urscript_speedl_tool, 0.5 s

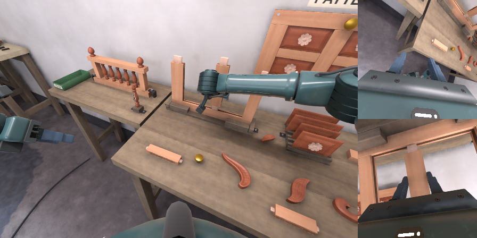R 159 349 553, 35 60 72, -90 0 44, 47. L -321 326 279, 44 79 44, 90 -35 -26, 58. Base. Head 0 42. Camera 501, 0 67 74, 100 0 0

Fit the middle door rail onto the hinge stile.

speedl(in_tool([0.020, -0.001, 0.015, 0.00, 0.00, 0.00]), a=5) # right
rq_move(168) # right
speedl(in_tool([0.000, 0.000, 0.000, 0.00, 0.00, 0.00]), a=5) # left
rq_move(121) # left
set_base([0.000, 0.000, 0.000])
set_head([0.00, 0.00])
